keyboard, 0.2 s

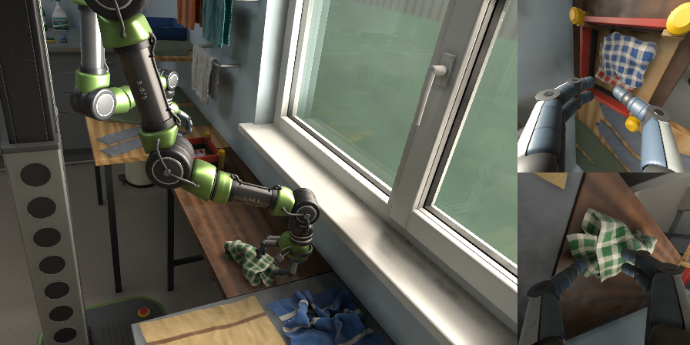R 110 774 887, -48 82 32, -68 -58 45, 49, tips 0 -34 145, 12 32 146, -12 33 146. L -237 677 1523, 52 81 27, -71 59 -39, 26, tips 0 22 146, 12 -21 146, -12 -21 147. Base. Camera 822, 5 48 88, 99 -10 0

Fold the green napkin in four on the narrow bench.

R> a10 f1 w5 L> x1
